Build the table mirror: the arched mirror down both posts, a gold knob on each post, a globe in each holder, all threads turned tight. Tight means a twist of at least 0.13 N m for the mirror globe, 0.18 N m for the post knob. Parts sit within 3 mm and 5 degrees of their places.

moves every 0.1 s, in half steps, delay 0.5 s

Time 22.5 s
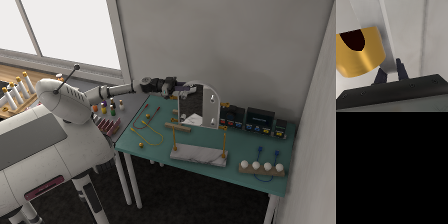C541 R511727556596492473527504596024e367746559

R500496497501502496500
R498496499501500496500
R500494500499500494500
hold
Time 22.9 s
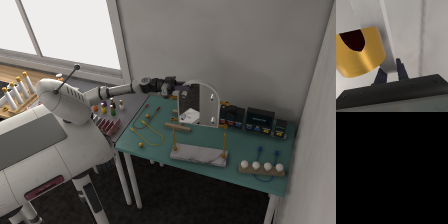C541 R511726557596491474526502596024e366746559

hold
R497504495501500496500
R496512492502500494500
R496522486
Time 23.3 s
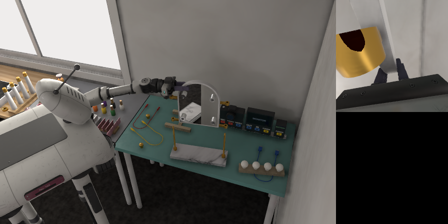C541 R511727557596490474526500597024e366748559

R496522486
R496522486499500494500
R496518489
R496516492
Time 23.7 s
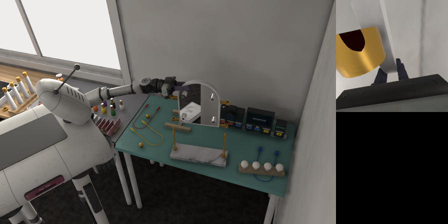C541 R510727556596490474526500596024e366750559

R495512493
R495512493
R497512495
R497514498
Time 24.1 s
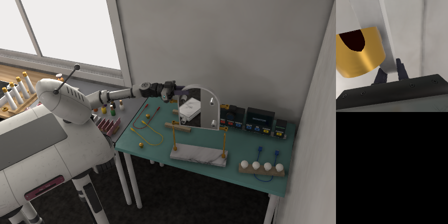C541 R510732554596489474526499596024e365754560

R498516499
R501516498
R505516497
hold
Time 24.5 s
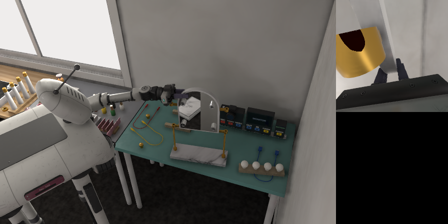C541 R509736553596489474526499596024e364757560

hold
hold
hold
R498494499498502496500
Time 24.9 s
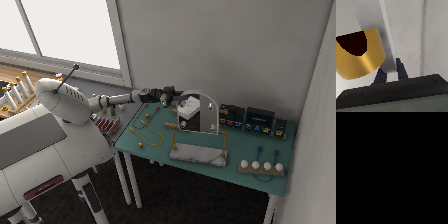C541 R509739553596488474526498597024e364760560

hold
hold
hold
R498512499
R498532499
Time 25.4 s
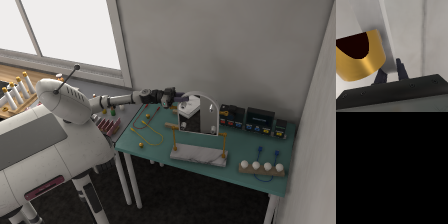C541 R509741552596489474526498597024e364760560

R500550500
R501556498
R501558498
R500560497
R500562497
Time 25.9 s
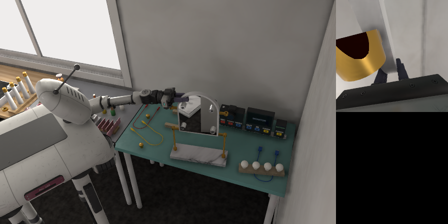C541 R509744553596489474526498596024e364763560

R500560497
R501554498
R498546499497502498500
R501532498
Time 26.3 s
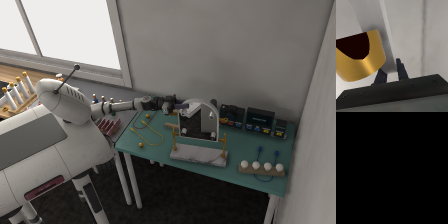C541 R509756553596489474526498596024e364772561

R500518497
R500506497
hold
hold
